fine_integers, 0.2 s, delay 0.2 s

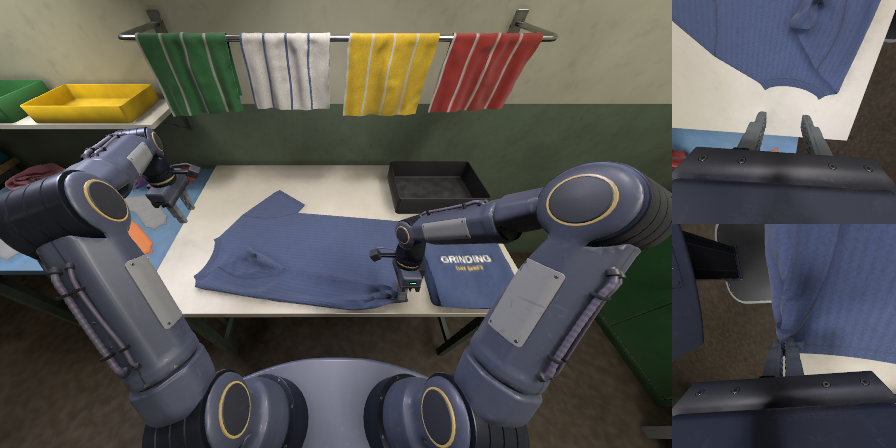R 343 -188 863, -29 0 -96, 96 1 -29, 3. L 539 448 1003, 0 0 -100, -100 0 0, 45. Base. Head 0 49. Camera 51 1 1509, 66 0 -75, 0 -100 0
34345,-18795,86267,-20584,-20734,3036,332,53884,44788,100304,-22158,22188,18,4539,0,0,0,-11,8513

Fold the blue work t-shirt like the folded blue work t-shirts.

34693,-19134,84255,-19773,-19885,4372,2929,53866,44799,100304,-22162,22193,19,4539,0,19,0,12,8507
